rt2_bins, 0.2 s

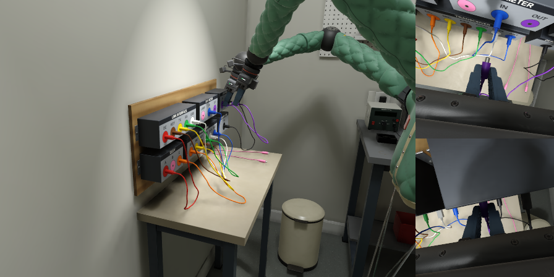R 857 -246 1044, 37 0 -93, 0 -100 0, 14. L 754 -60 1090, 37 0 -93, 0 -100 0, 14. Base. Camera 424 1116 1321, 34 -89 -30, -93 -36 1

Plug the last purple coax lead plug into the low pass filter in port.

0 128 128 127 128 128 128 197 129 128 128 128 128 128 255 128 128 128
